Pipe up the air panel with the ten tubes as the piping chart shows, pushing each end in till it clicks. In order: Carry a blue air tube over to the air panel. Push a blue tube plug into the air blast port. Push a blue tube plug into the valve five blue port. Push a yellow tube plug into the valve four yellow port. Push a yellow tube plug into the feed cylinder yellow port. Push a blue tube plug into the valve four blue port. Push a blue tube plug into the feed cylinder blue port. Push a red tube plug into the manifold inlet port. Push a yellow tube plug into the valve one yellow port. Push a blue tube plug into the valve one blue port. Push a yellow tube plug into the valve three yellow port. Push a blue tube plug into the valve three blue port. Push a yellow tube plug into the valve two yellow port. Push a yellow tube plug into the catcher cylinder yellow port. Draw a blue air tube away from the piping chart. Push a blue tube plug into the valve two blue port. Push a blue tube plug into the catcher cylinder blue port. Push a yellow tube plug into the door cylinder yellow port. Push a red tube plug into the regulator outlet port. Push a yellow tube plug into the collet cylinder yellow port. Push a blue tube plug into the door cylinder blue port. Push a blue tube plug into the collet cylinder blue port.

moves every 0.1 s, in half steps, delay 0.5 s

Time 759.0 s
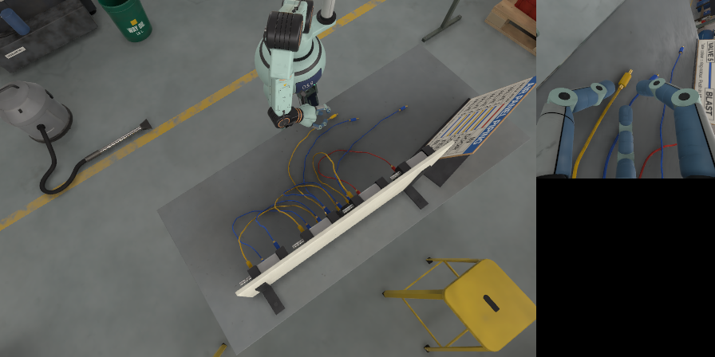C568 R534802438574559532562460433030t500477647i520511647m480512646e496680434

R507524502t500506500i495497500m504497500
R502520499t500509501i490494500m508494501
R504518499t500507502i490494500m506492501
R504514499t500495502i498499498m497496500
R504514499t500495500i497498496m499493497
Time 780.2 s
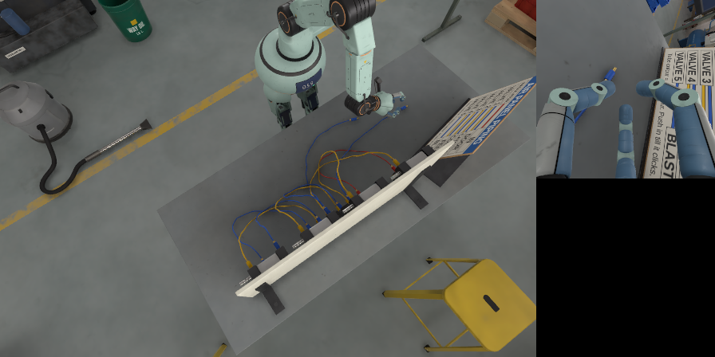C568 R608792442575556534561460431029t500477647i519511646m481511647e544675448

R517504505
R533510510
R541522513
R538530512
R524532508
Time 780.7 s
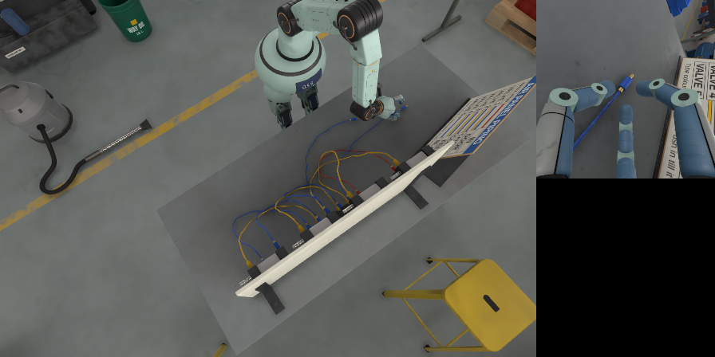C568 R611801444572559538566459437029t500477647i519511646m481511647e551683445

R510528503t500506500i495497500m506496499
R502522499t500510501i490494500m509493500
R504520499t500505502i492495500m505494500
R504516499t500496501i497498498m500495499
R504516499t500497499i496497495m503492495
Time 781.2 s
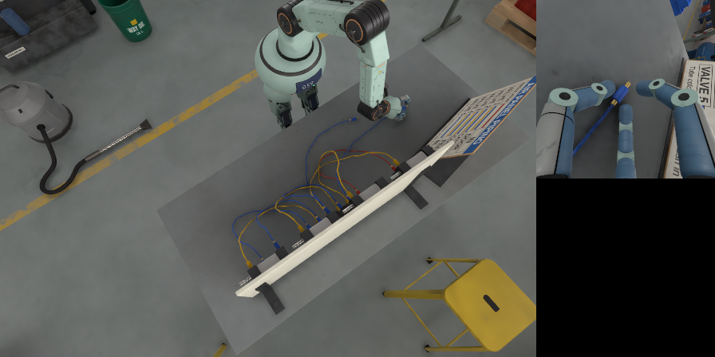C568 R620806447571559538566460437029t500478647i519511646m481511647e557687446

Rt500499499i494497495m506490494
R502512499
R501510497t500500501i496498498m506490496
R501508497
R501506497
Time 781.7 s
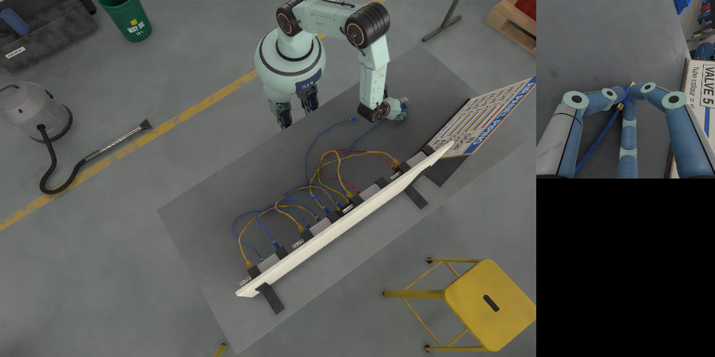C568 R620809447572558538566459437010t500490643i511507646m490512646e558690445

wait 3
R502506499
R502504499
R502500499
R500496500t500502500i498499500
R500490500
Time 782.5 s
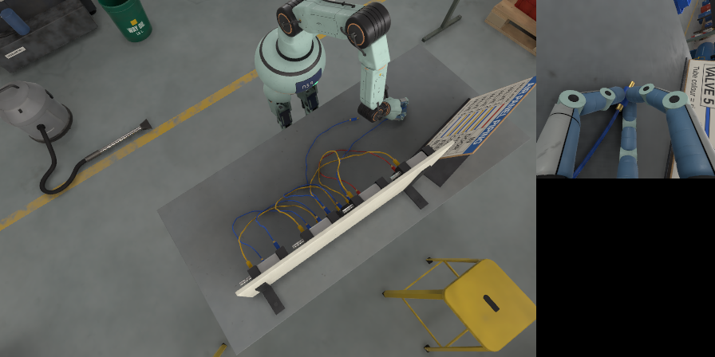C568 R620809447572558538566459437007t500490643i508505643m491512645e558690445

R498482501i502501501m504493497
R497468499t500504498i504502502m501495498
R494456496i505501502m501495499
R494452496t500501499i503502501m498496500
R495456498
R497474499m500497499
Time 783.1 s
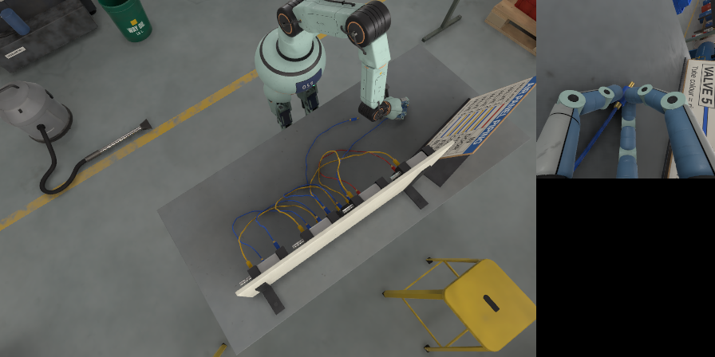C568 R620807447572559538566460437006t500487645i507504642m492510645e558689446

Ri499500500m502497499
R500500500
hold
R496498499
R479496501500502500500
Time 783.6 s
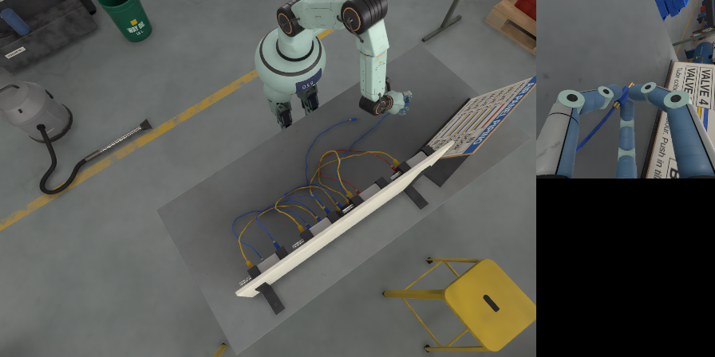C568 R619796446572559537566459437011t500486645i511506644m489509646e554680450

R458494500m502499499
R437490501500504500500
R422486500500506500500
R415486498500506500500m502498499
R412488497500506500500t500504499i498499500m503497499
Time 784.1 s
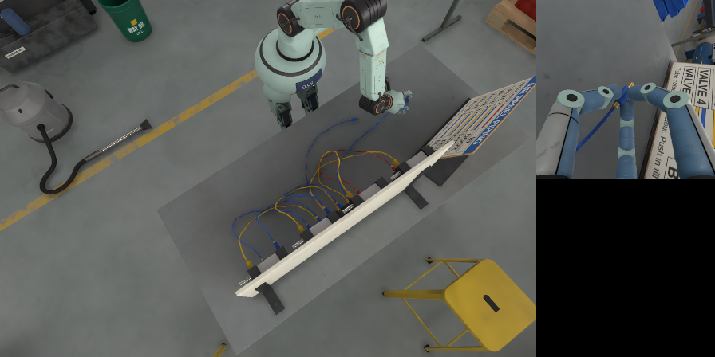C568 R618795446572559537566459437010t500486645i510506644m489509646e553679450

R411490495500506500500t500505498i497498499m504497498
R413492493502506499500t500505498i496498498m505496497
R411494489503506501500t500506498i496498498m506495497
R410498485501506502500t500506497i497498498m507495496
R412504480500506500500t500506497
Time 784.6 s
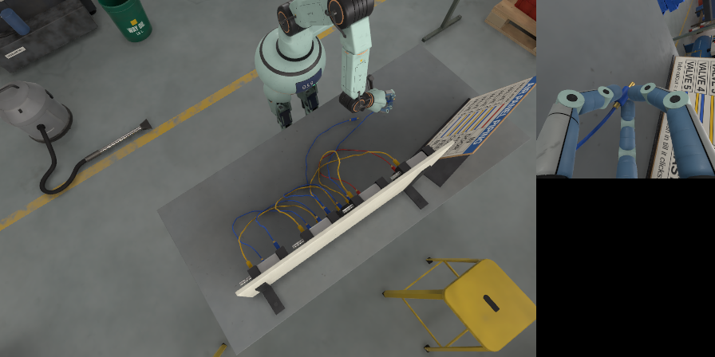C568 R599792446574559533563459434010t500486645i510506644m489510646e543674448

R415510475500506500500t500507497m507494497
R420520471501506502500t500507497i498498499
R423530468501504502500
R433542466
R447548470m506492495
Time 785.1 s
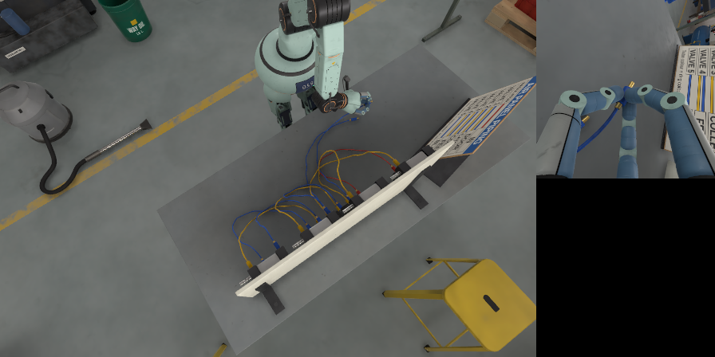C568 R574791443576559528558459430006t500489644i506504643m491511646e527670445

R465548478500498500500
R483538487
R494522494499498503500t500505497i500499500m504493497
Rt500504498i502500501m502494498
hold
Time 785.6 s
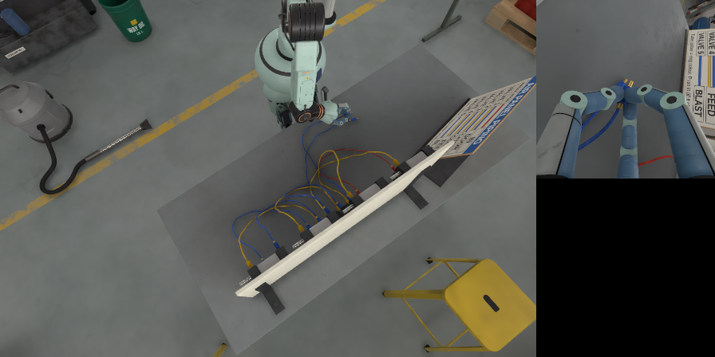C568 R554799435577558526555459427005t500490644i507503643m492512646e511676437

hold
Rt500502499i500501500m501495499
R500502500500504500500t500501500i501502501m500495500
R501504497500510500500m500495499
R501506497500510500500
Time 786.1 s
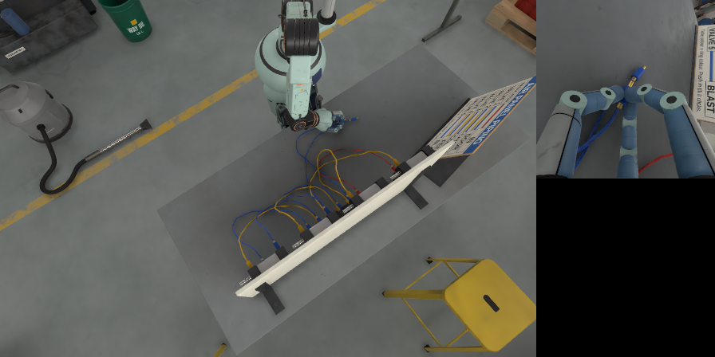C568 R550805433576559527557459428006t500489644i507503643m492511646e507684431

R500508500t500503499i499500500m503496498
R500508500
R500506500
R500504500t500501499i501500500m501498499
Rt500499500i501500500m499500500
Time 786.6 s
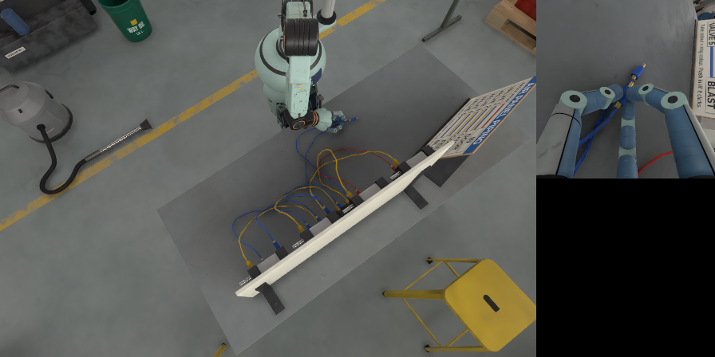C568 R551806432577559523553459426008t500488645i509505644m490510647e507684431

Rt500498500i503501500m498501500
Rt500498500m498501500
Ri502501500
hold
R502502499
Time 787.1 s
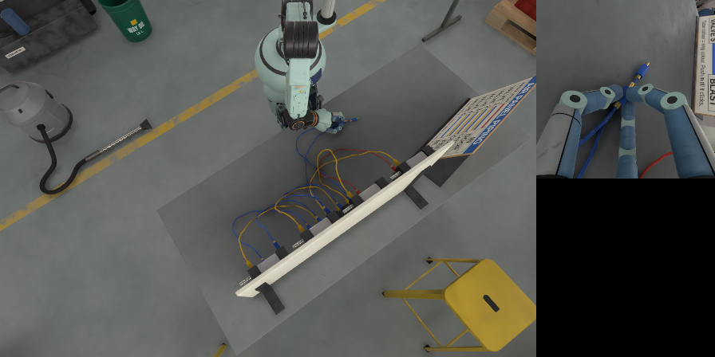C568 R551807432577559523553460425008t500487646i508505644m490510647e507685430

R504504501
R505508502
R503510501
R502510499t500502501i500501502m503494500
R502510499t500496502m498496500
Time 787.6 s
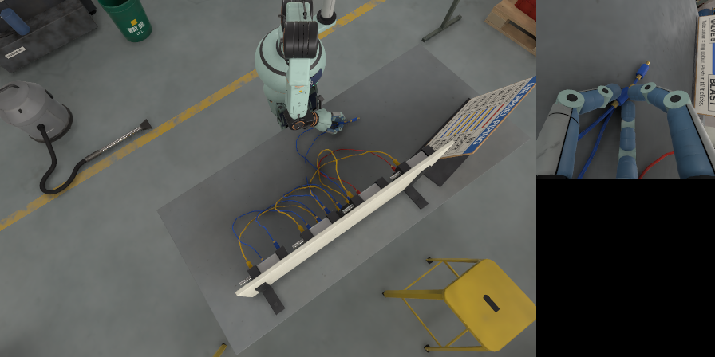C568 R551807432577559523553460425013t500485646i511506644m488511647e507685430

Ri499500502
R502506499t500496502i500500501m499495500
Rt500499501i498498498m503493498
R502504499t500503500i494496496m508491496
Rt500505498i491495494m510489493
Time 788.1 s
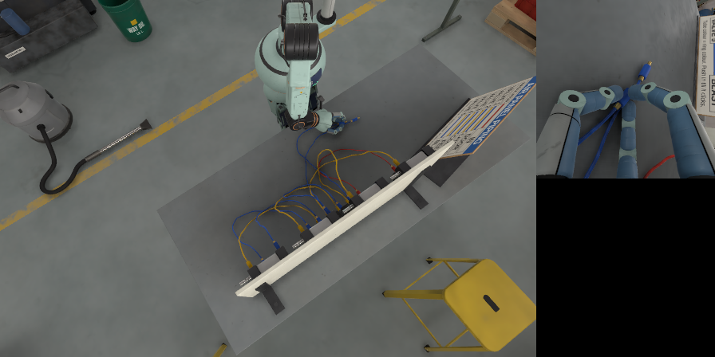C568 R551809433578559523553459425011t500489644i511506645m489512647e507686430

R502502499i493496496
R502500499
Rm509490494
R500498500
R500494500t500505498i497499498m508491495
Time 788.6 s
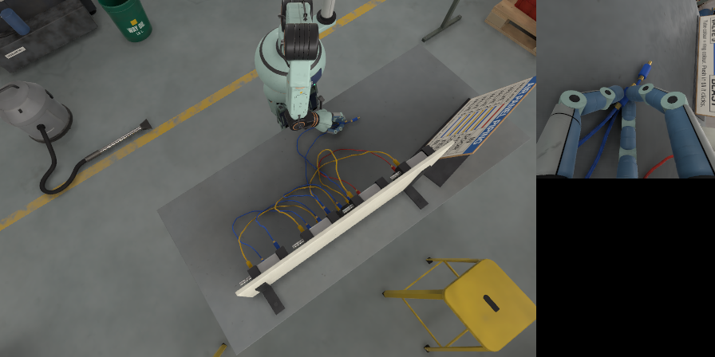C568 R551809433578559523553459425007t500489644i508504644m490511647e507686430

R500490500t500504498i498500499m506492496
R500488500t500502500i502502502m502494499
R497478499t500501500i503502502m500495499
R496464499i503502502
R494456500t500503499i501501501m502496499
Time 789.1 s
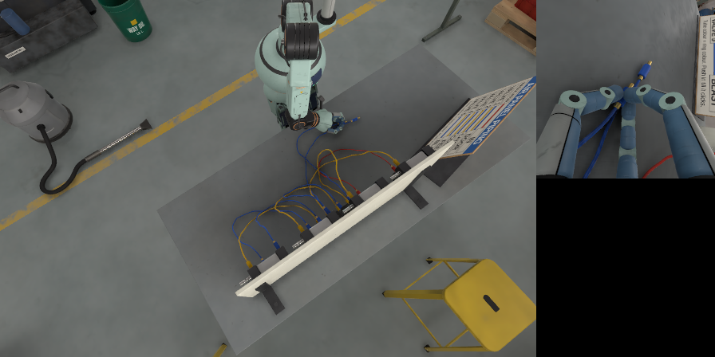C568 R551808432577559523553460425004t500488645i505502642m492510645e508686430

R493454498m503496498
R495464498
hold
R500496500
hold
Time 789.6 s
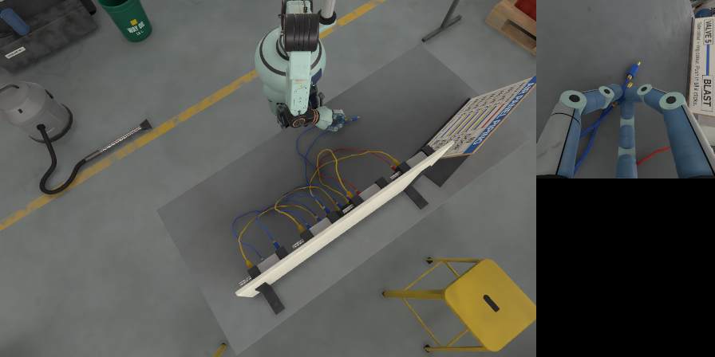C568 R551802432577559522553459425006t500486646i507504644m491508646e507681433

hold
R501508496500494500500
R501516491500488500500
R505526490500486500500
R505534490500486500500
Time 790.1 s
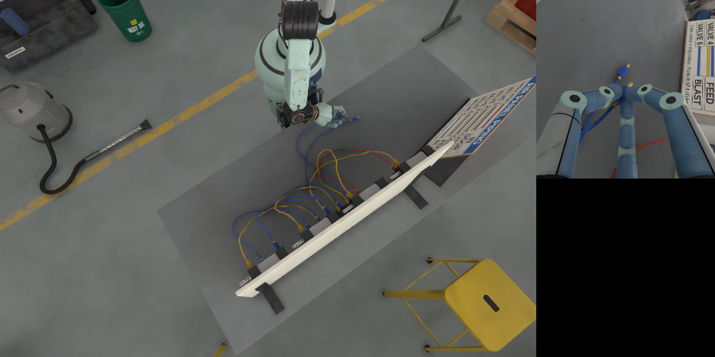C568 R550796432578559522553459425006t500487646i507504644m492508646e507675438

R505536496500490500500
R505530502t500504498m503497499
R503518503
hold
R500500500
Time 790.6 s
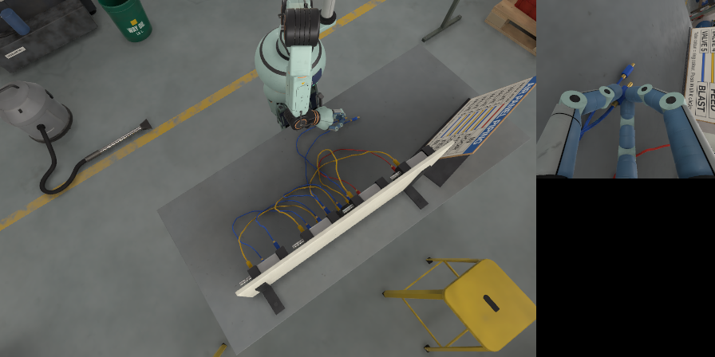C568 R551800431575559529559459430006t500486646i507504644m492508646e508678435

hold
hold
R501502497
R501504497
R501504497
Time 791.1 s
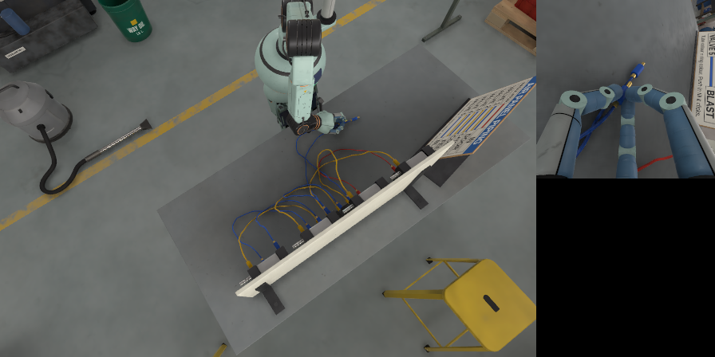C568 R551805431574559531561459432006t500487646i507504644m492508646e509684431

hold
R500504500
R500504500t500503499m502497498
Rt500501500m501499500
Rt500499500i501501500m499501500
Rt500497500i503501500m497501500
Rm498501500
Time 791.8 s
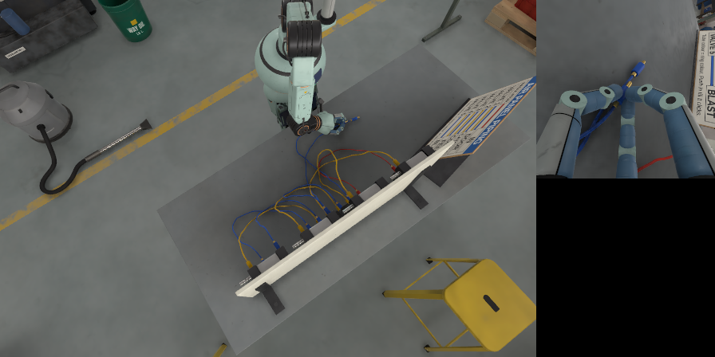C568 R552806430574559531561459432006t500487646i507504644m492508646e509685431

Ri502501500
R500502500
R503508501
R505514502
R505514502
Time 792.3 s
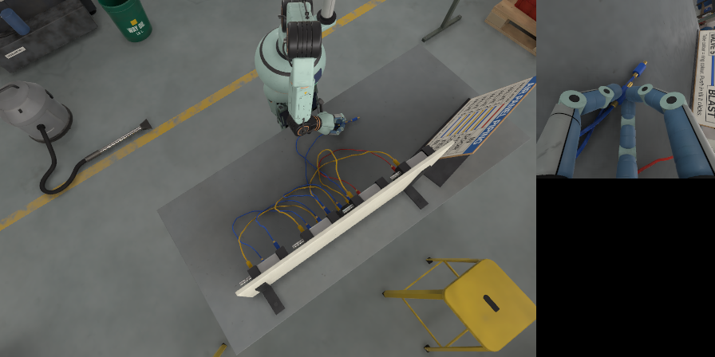C568 R552806430574559531561459432008t500486646i508505644m491509646e509685430

R503512501t500504500i500500502m498497500
R500512500
Rt500496502i499500502
Rt500499501i499500500m502493499
R503506497t500502499i494497497m507490496
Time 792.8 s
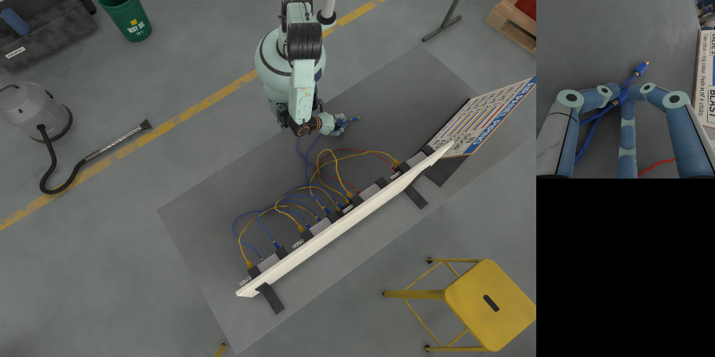C568 R552808430574559531561459432012t500484646i510505644m490510647e510687430

Rt500505498i491495494m510488494
R503504497t500506498m510488494
Rm509488494
R502502499
R502500499
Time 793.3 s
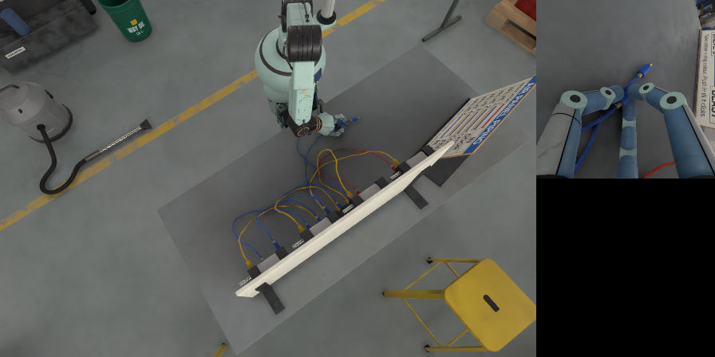C568 R552809431575559531561460431010t500489645i510506646m490512647e510688429

R502498499
R502496499
R500494500t500507497i495498498m508489494
R500490500t500505498i499500500m505492496
R498484501
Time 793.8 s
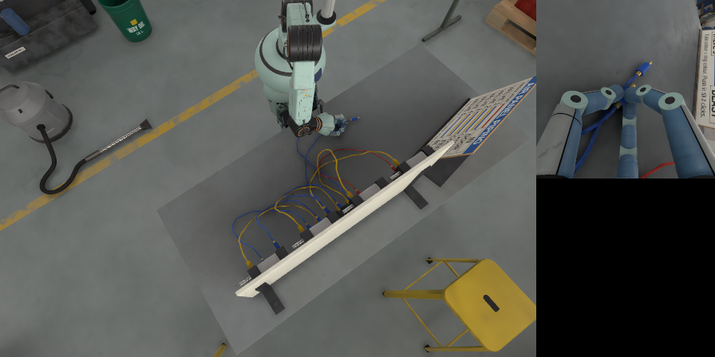C568 R552808430575559531561460432005t500489645i506503643m492511646e510687429

R496472499t500503499i501501501m503494498
R495458498t500502499m503496498
R495454498t500498501i505504503m497501501
R495456498t500501500i500501501m502499499
R496474499t500505498i495498498m506497497
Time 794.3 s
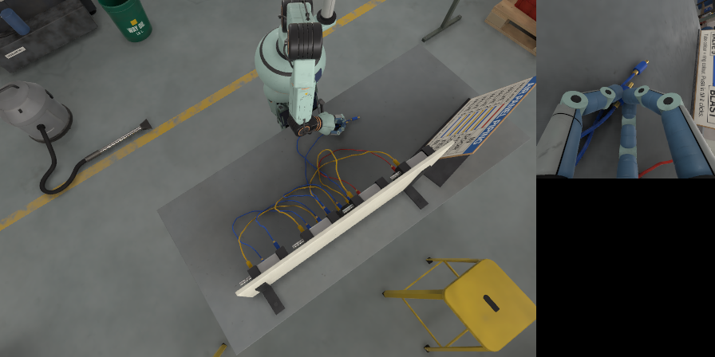C568 R552807430574559531561459432000t500489646i504501642m494508645e510686430

R497492499t500507497i492496496m508495495
Rt500498501i503502502m498501502
R502500499t500501500i499500500m501499500
R501500502500502500500t500501500
R492504503500510500500t500499499i500500499m500500499
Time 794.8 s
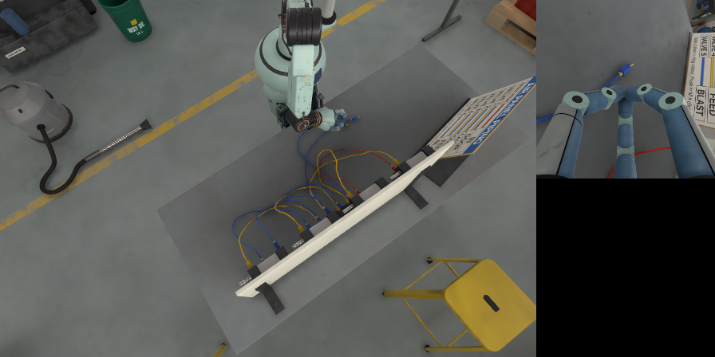C568 R551797430574559531561459432003t500489646i508504645m492505645e509677436

R485510501500518500500t500495500i504503500m496503500
R479514501500526500500t500493501i507504501m493504501
R476516504500530500500t500494501m493504501
R474516505500530500500i504503501
R476516504500528500500
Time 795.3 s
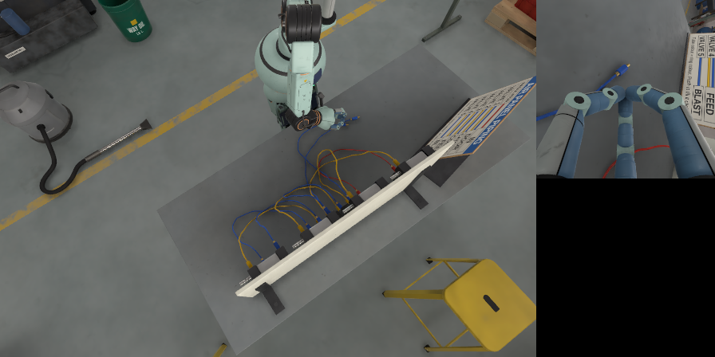C568 R551796430575559531560459431001t500491646i507504645m493504646e509676437

R482512502500522500500
R488508502500516500500
R494504502500508500500
R498502501
hold
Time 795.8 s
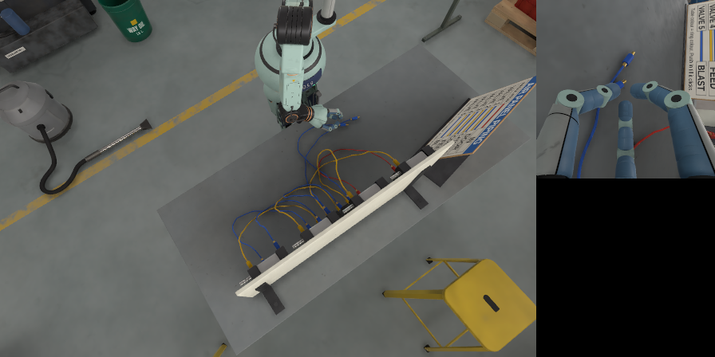C568 R545799430580559513543459419016t500484646i514508646m486508646e502677436

hold
R520502502t500504500i496497500m504498500
R539506501
R549516502t500504500
R549524502t500502499i496498498m504498498
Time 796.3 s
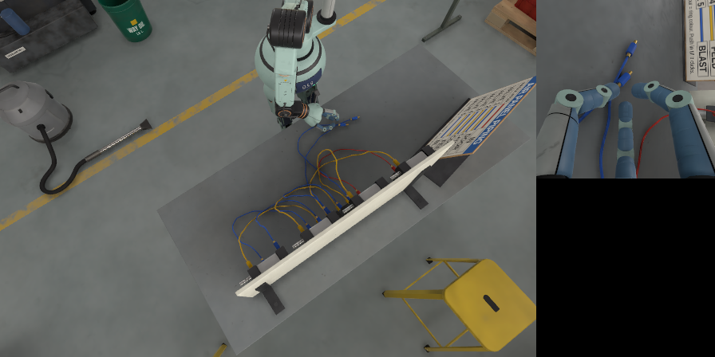C568 R542801430581559503532459414017t500483646i514509646m485508646e498679435

R534526501500502500500t500499500i499500500m500499500
R513524502t500502499i496498498m504498498
R503514501t500506498i493496497m507496497
R502506499t500508497i490494495m510494495
R512504492i493496496
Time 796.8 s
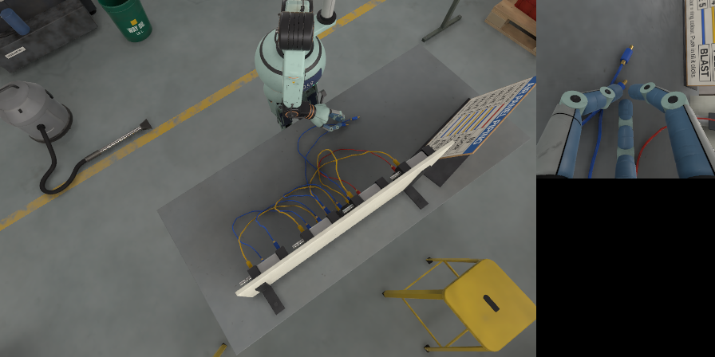C568 R551804431581559503533460415009t500487646i511506646m489506646e504680434

R523502481i495497497
R532502476i496498498m507493495
R535502473t500504498i497498498m506493496
R534502475t500503499i498499499m505494497
R528500477i499499499m504494497
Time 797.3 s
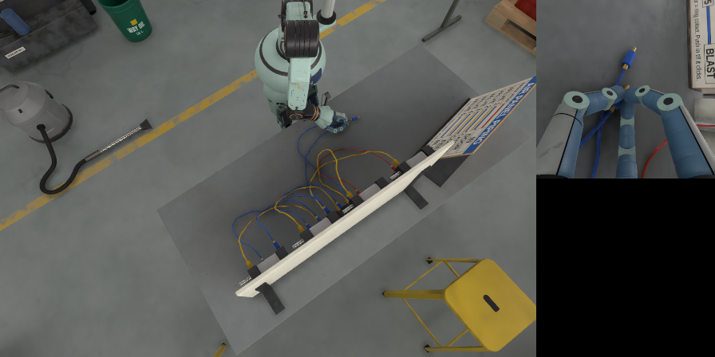C568 R554808431581559502532460414001t500490645i504503644m492508646e508685431

R510486486t500499500i502501500m501496498
R489470493t500492501i509505502m494500500
R463468498t500488501i514508502m489505501
R444476498t500489501i512507502m489506501
R448490497m492504501
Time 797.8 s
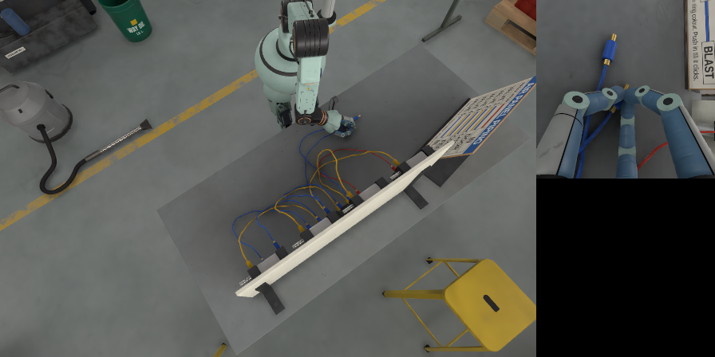C568 R562807425581559503532460414001t500490645i505503644m492508646e514685431

R461498497
R478502499
hold
hold
hold
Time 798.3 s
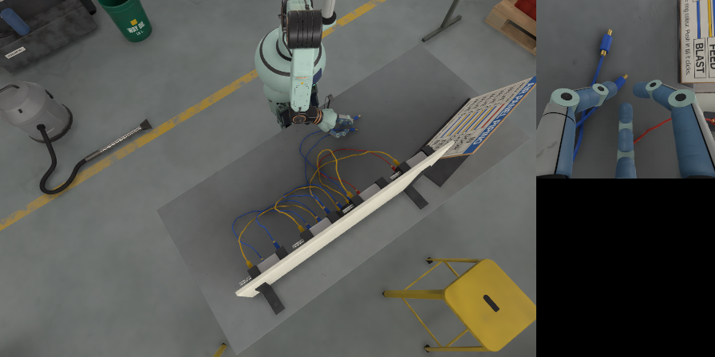C568 R554801423581559502531459414025t500479646i517510646m483510646e510680434

hold
hold
hold
R520504502
R538510506500502500500
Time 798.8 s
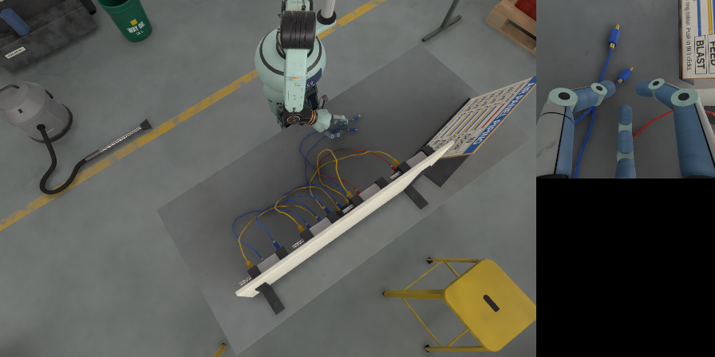C568 R550801423581559502532459414029t500478646i519511646m480511646e505680434

R549520508500506500500
R549530506500508500500
R533534503500506500500
R513530502t500505500i495498500m505498500
R503520501t500510501i490495501m509494501
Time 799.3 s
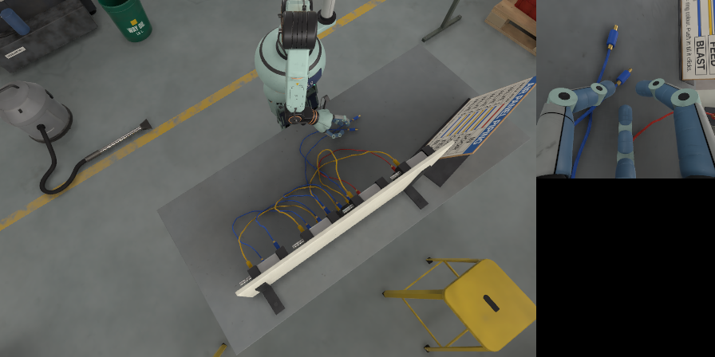C568 R553802423581559502532459414029t500478646i519511646m480511646e506680434

R501518497t500507502i490494500
R503514497t500497502i496497498m500495499
R503514497t500502499i491495495m506490495
Rt500505498i489494494m510487493
R502510495
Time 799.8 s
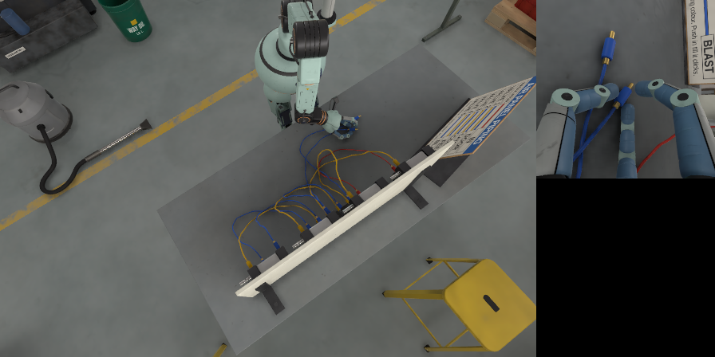C568 R561808425581558499528460413020t500485644i517510646m486512646e514685430

hold
R502508495
R502506495
hold
R503506497
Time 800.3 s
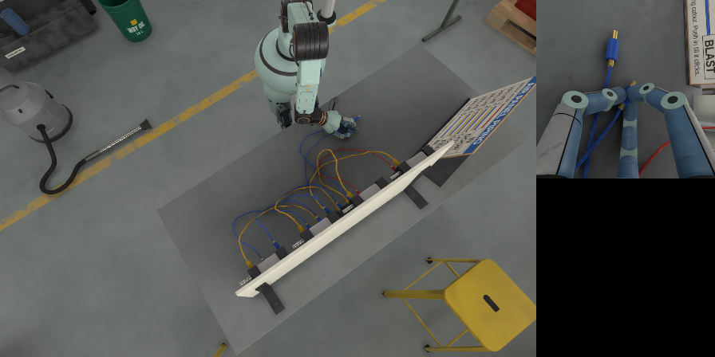C568 R561809425581558499528459413007t500492643i509505645m491513646e514687430

hold
hold
R501504497
R501500497
R501496497
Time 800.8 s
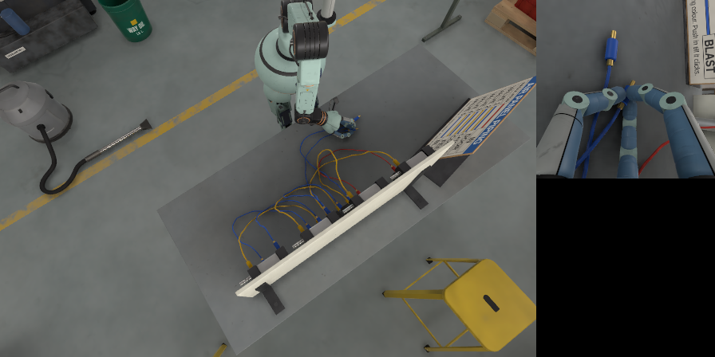C568 R561809424581558499528459413007t500491644i509505645m491512647e514686430

R502490499
R500480500
R496468499t500504498i497499498m507491495
R494458500
R494452500
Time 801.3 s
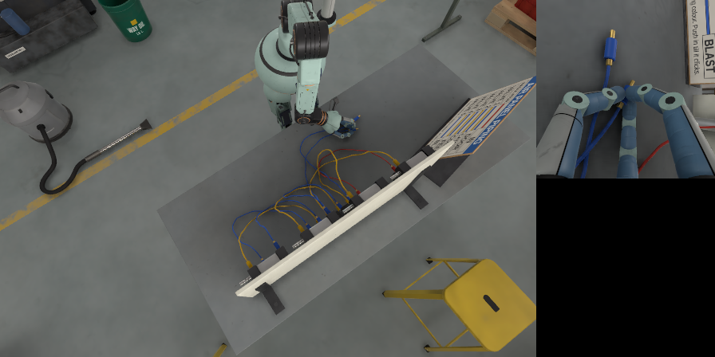C568 R562809424581558499528460413006t500490645i507504645m490511647e514686430

R494454500i498499499
R496474499
R498492501
hold
hold
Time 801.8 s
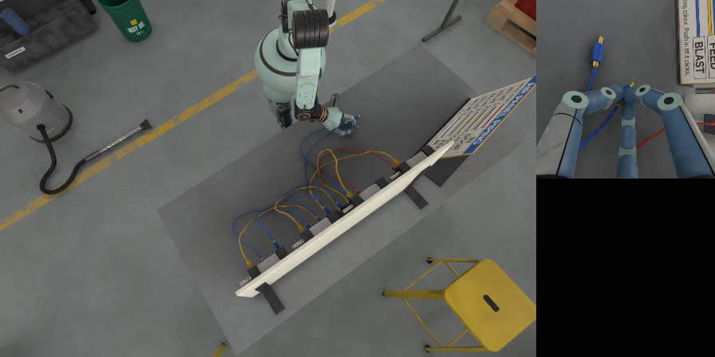C568 R561801424581559498528459413005t500488646i506503644m490510647e514680434

R497502503500492500500
R492506507500484500500
R488510508500478500500
R486514509500472500500
R485516512500468500500
